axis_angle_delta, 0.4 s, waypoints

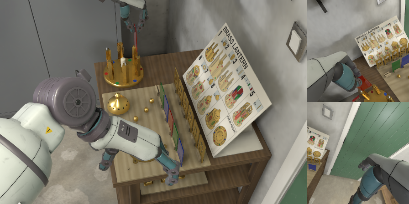R 492 -488 428, 0 -1 -100, 90 -44 0, 119, tips 21 -14 152, 30 130 154, 6 130 155. L 700 223 233, 4 -11 -99, -99 11 -5, 0, tips 22 -48 153, 30 -65 155, 6 -66 154. Base. Camera 382 -878 1109, 22 62 -75, 95 -32 2

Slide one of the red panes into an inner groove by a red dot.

right position: 0.0 0.0 0.0; thumb: 0.0 0.0 0.0; middle: 0.0 0.0 0.0
left position: 0.1 0.0 -1.5; rotation: 0.29 -0.20 0.93 1.4; gripper: 0.0; thumb: 0.3 -2.2 -0.9; index: 0.0 1.6 -0.7; middle: 0.0 0.7 -0.3
base: 0.0 0.0 0.0
